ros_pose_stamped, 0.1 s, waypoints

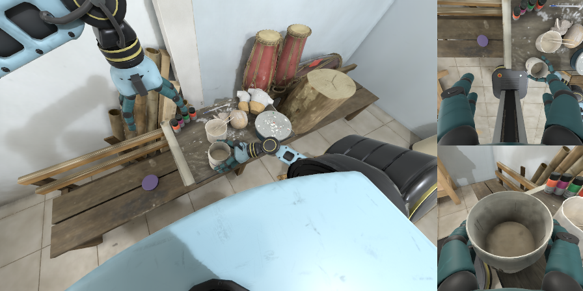R 347 -153 71, 43 75 -50, 87 -50 0, 112, tips 19 -66 131, 19 66 131, -19 66 131, -19 -66 131. L 404 1 380, 0 0 -100, 0 -100 0, 112, tips 19 66 131, 19 -66 131, -19 -66 131, -19 66 131. Camera 110 -30 663, 43 -21 -88, -44 -90 0
right_pose: {position: {x: 0.3471, y: -0.1533, z: 0.0715}, orientation: {x: -0.749, y: -0.434, z: -0.434, w: 0.249}}
right_gripper: {position: 0.1117}
right_thumb: {thumb_x: 0.0186, thumb_y: -0.0660, thumb_z: 0.1311}
right_index: {index_x: 0.0186, index_y: 0.0659, index_z: 0.1312}
right_middle: {middle_x: -0.0186, middle_y: 0.0658, middle_z: 0.1312}
right_ring: {ring_x: -0.0186, ring_y: -0.0659, ring_z: 0.1311}
left_pose: {position: {x: 0.4043, y: 0.0009, z: 0.3801}, orientation: {x: -1.000, y: 0.000, z: 0.001, w: 0.001}}
left_gripper: {position: 0.1117}
left_thumb: {thumb_x: 0.0186, thumb_y: 0.0661, thumb_z: 0.1310}
left_index: {index_x: 0.0186, index_y: -0.0661, index_z: 0.1311}
left_middle: {middle_x: -0.0186, middle_y: -0.0661, middle_z: 0.1310}
left_ring: {ring_x: -0.0186, ring_y: 0.0661, ring_z: 0.1310}

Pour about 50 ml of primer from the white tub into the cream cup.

right_pose: {position: {x: 0.3470, y: -0.1533, z: 0.0714}, orientation: {x: -0.748, y: -0.435, z: -0.434, w: 0.250}}
right_gripper: {position: 0.0921}
right_thumb: {thumb_x: 0.0186, thumb_y: -0.0533, thumb_z: 0.1312}
right_index: {index_x: 0.0186, index_y: 0.0533, index_z: 0.1312}
right_middle: {middle_x: -0.0186, middle_y: 0.0532, middle_z: 0.1312}
right_ring: {ring_x: -0.0186, ring_y: -0.0533, ring_z: 0.1312}
left_pose: {position: {x: 0.4043, y: 0.0008, z: 0.3801}, orientation: {x: -1.000, y: 0.000, z: 0.001, w: 0.001}}
